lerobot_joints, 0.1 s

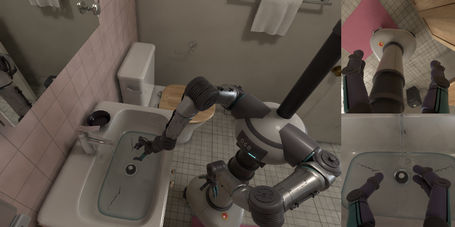R joints 129 -1 -5 109 50 30 73, 424 -282 880, 59 -46 -66, -62 -79 0, 38, tips 0 -25 96, 8 24 97, -8 24 97. L joints 92 -2 55 105 82 55 19, 224 -25 754, 0 0 -100, 0 -100 0, 83, tips 0 50 96, 8 -49 97, -8 -49 97. Torso joints 279. Camera 584 99 1610, -42 -49 -76, -80 60 6
{"right_j1.pos": 129.3, "right_j2.pos": -1.0, "right_j3.pos": -5.2, "right_j4.pos": 108.9, "right_j5.pos": 49.8, "right_j6.pos": 30.0, "right_j7.pos": 73.2, "right_grip.pos": 46, "right_thumb_x.pos": 0.0, "right_thumb_y.pos": -25.2, "right_thumb_z.pos": 96.1, "right_index_x.pos": 7.6, "right_index_y.pos": 24.2, "right_index_z.pos": 96.6, "right_middle_x.pos": -7.6, "right_middle_y.pos": 24.2, "right_middle_z.pos": 96.6, "left_j1.pos": 92.2, "left_j2.pos": -2.5, "left_j3.pos": 54.6, "left_j4.pos": 105.0, "left_j5.pos": 82.2, "left_j6.pos": 55.3, "left_j7.pos": 19.2, "left_grip.pos": 100, "left_thumb_x.pos": 0.0, "left_thumb_y.pos": 50.0, "left_thumb_z.pos": 96.0, "left_index_x.pos": 7.6, "left_index_y.pos": -49.3, "left_index_z.pos": 96.7, "left_middle_x.pos": -7.6, "left_middle_y.pos": -49.3, "left_middle_z.pos": 96.7, "t1.pos": 278.6}

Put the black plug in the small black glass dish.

{"right_j1.pos": 122.0, "right_j2.pos": 1.8, "right_j3.pos": -5.2, "right_j4.pos": 102.3, "right_j5.pos": 49.2, "right_j6.pos": 27.2, "right_j7.pos": 72.2, "right_grip.pos": 42, "right_thumb_x.pos": 0.0, "right_thumb_y.pos": -21.9, "right_thumb_z.pos": 95.6, "right_index_x.pos": 7.6, "right_index_y.pos": 21.8, "right_index_z.pos": 96.6, "right_middle_x.pos": -7.6, "right_middle_y.pos": 21.8, "right_middle_z.pos": 96.6, "left_j1.pos": 92.2, "left_j2.pos": -2.5, "left_j3.pos": 54.6, "left_j4.pos": 105.0, "left_j5.pos": 82.2, "left_j6.pos": 55.3, "left_j7.pos": 19.2, "left_grip.pos": 100, "left_thumb_x.pos": 0.0, "left_thumb_y.pos": 50.0, "left_thumb_z.pos": 96.0, "left_index_x.pos": 7.6, "left_index_y.pos": -49.3, "left_index_z.pos": 96.7, "left_middle_x.pos": -7.6, "left_middle_y.pos": -49.3, "left_middle_z.pos": 96.7, "t1.pos": 278.5}
